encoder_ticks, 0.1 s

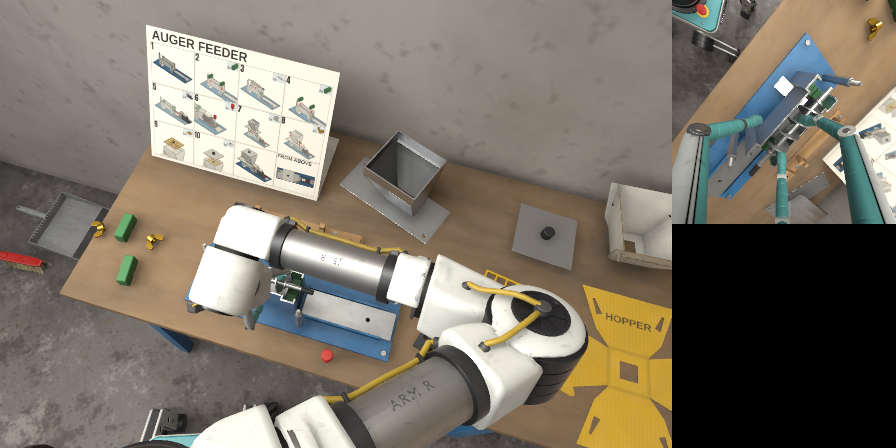R joints 59 69 -83 135 -133 78 -103, 378 -236 101, 34 -5 -94, 93 -11 34, 61, tips 0 -44 200, 31 13 204, -31 13 204. Torso joints 450. Base. Camera 72 -327 933, 46 -6 -89, -5 -100 4
2724,2829,1109,3580,533,2940,875,61,0,-44,200,31,13,204,-31,13,204,450,0,0,2048

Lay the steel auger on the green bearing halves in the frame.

2703,2819,1095,3564,501,2920,883,47,0,-43,200,12,10,201,-13,10,201,450,0,0,2048
